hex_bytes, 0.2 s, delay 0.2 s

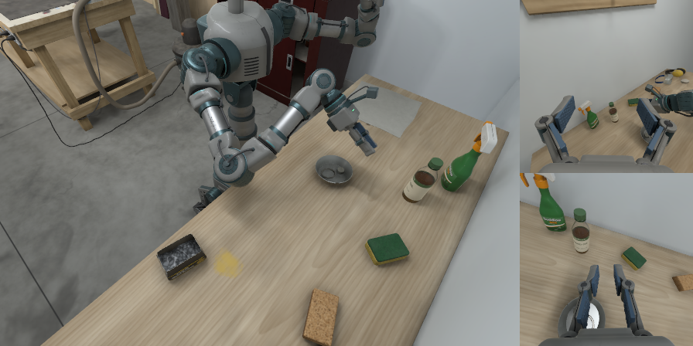R 306 537 535, 65 56 -51, -46 -24 -86, 24. L 378 262 826, 27 7 -96, -94 24 -25, 96. Base. Camera 1632, 1 77 63, 100 -1 0

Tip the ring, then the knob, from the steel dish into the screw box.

6696417A27AC715802BEB800800800800800800000800800800
